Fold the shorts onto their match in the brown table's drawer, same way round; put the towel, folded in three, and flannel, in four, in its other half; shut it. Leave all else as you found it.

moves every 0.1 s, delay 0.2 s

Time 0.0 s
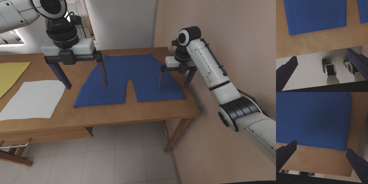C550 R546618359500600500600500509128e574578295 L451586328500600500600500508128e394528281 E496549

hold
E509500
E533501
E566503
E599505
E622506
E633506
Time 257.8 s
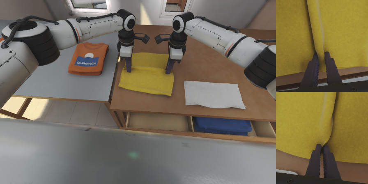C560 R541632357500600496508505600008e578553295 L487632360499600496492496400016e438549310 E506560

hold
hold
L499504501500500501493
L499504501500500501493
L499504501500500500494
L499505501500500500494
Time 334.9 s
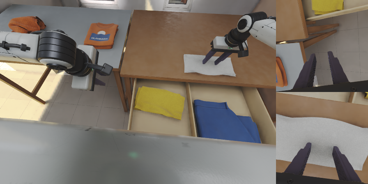C561 R602629371502598522401500511056e607549282 L462606324505591540491540409031e386532289 E506560

hold
hold
R500503500
R500507500
R500509501
R500509501
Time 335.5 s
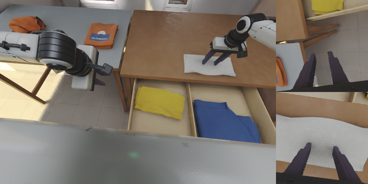C561 R602630371502597522401500511056e606550282 L462606324505591540491540409031e386532289 E506560

hold
R500501500
R500502500
hold
R500503500
hold
hold
R500504500500500500495
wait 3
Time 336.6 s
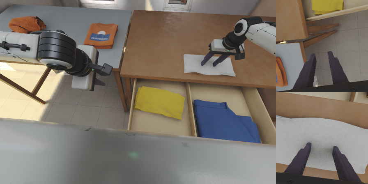C560 R602632372502597523401500511056e605551283 L462606324505591540491541409031e386532289 E506560

hold
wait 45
R500504500500500500494
hold
hold
hold
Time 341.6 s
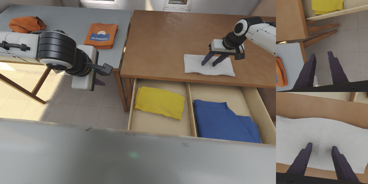C560 R602632372502597523401500511045e605551283 L462606324505591540491540409031e386532289 E506560

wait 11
R500505499
hold
R500504499
hold
hold
hold
hold
hold
R500505499
hold
hold
R500504499
hold
hold
hold
hold
R500505499
hold
hold
R500504499
hold
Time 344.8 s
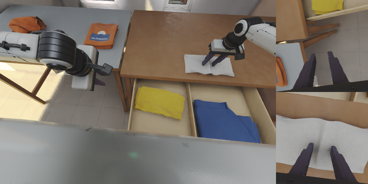C560 R602632372502597523401500511045e605551283 L462606324505591540491541409031e386532289 E506560

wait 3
R500505499
hold
hold
R500504499
hold
hold
R500505499
hold
R500504499
hold
hold
R500505499499500500494
hold
R500504499
hold
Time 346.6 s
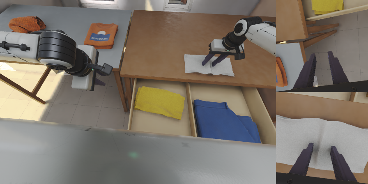C560 R602632372503597523401500511045e605551283 L462606324505591540491541409031e386532289 E506560

hold
hold
R500505500
hold
hold
R501504499
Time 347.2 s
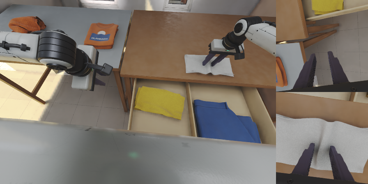C560 R602632372502597522401500511039e605551283 L462606324505591540491541409031e386532289 E506560

hold
hold
R500505499
hold
hold
hold
hold
hold
hold
R501504499
hold
hold
R500505499
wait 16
R501504499
hold
R500505499
hold
hold
hold
hold
hold
hold
hold
hold
R501504499500500500494
hold
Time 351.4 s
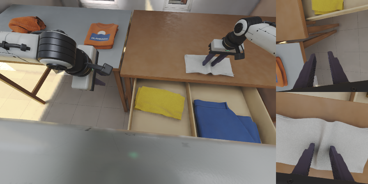C560 R602632372502597523401500511039e605551283 L462606324505591540491541409031e386532289 E506560

R500505499
hold
hold
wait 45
R500504499499499500494
hold
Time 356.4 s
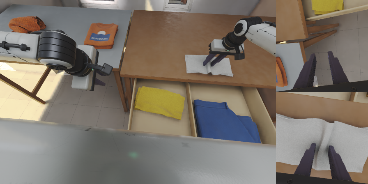C560 R602632372503597523401500511033e605551283 L462606324505591540491541409031e386532289 E506560

R500505500
hold
hold
R501504499
hold
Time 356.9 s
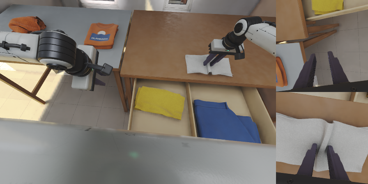C560 R602632372502597523401500510027e605551283 L462606324505591540491541409031e386532289 E506560

R501505499
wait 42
R501504499500501500494
R501505499
hold
hold
hold
R500505499499499500497
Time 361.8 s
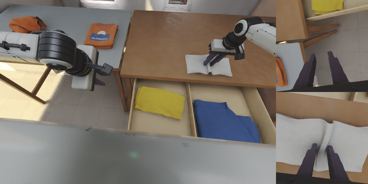C560 R602632372502597523401500511022e605551283 L462606324505591540491541409031e386532289 E506560

hold
hold
R500505499499500500496
hold
R500505499500500500494
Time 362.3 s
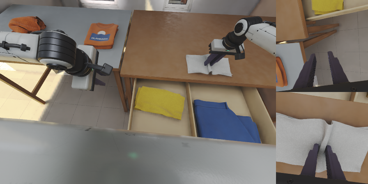C560 R602632372502597523401500510016e605551283 L462606324505591540491541409031e386532289 E506560

hold
R500505499500500500494
R500505499499500500494
R500505499499500500495
R500505499499500500495
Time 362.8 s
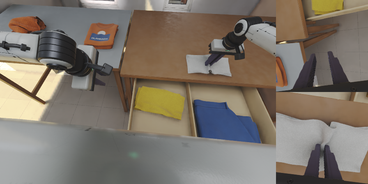C560 R602632372502597523401500511011e605551283 L462606324505591540491541409031e386532289 E506560

R500505499500500500495
hold
hold
hold
hold
